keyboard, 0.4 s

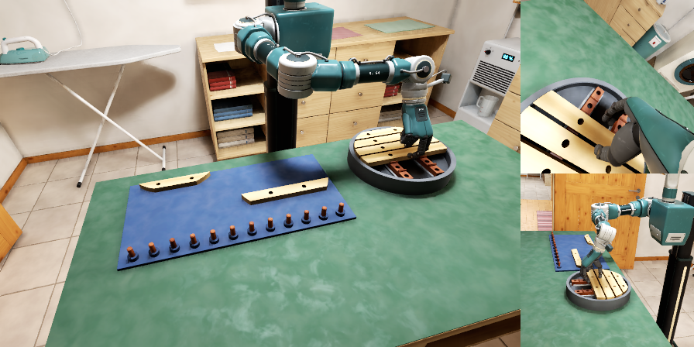R 425 501 762, -8 96 27, 23 28 -93, 42, tips 15 17 125, 24 74 126, 7 74 125, -10 41 57, -22 41 52. Base. Camera 586, -2 61 79, 100 4 0

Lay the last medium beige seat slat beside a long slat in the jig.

> a73 r20 s21 k3 l1 z14 thumb 0 -2 0 index 0 3 0 middle 0 3 0 ring 0 -1 5 little 1 -3 6
